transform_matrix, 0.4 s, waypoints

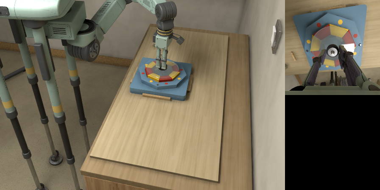R 581 7 976, -1 1 -100, -26 -97 -1, 37. Base. Camera 616 -1156 1771, -8 76 -65, 99 11 0
matrix: 0.965 -0.261 -0.007 0.581 -0.261 -0.965 0.010 0.007 -0.009 -0.008 -1.000 0.976; gripper: 0.037
base: 0.000 0.000 0.000

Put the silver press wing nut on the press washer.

matrix: 0.983 -0.184 -0.008 0.579 -0.184 -0.983 0.009 0.026 -0.010 -0.007 -1.000 1.006
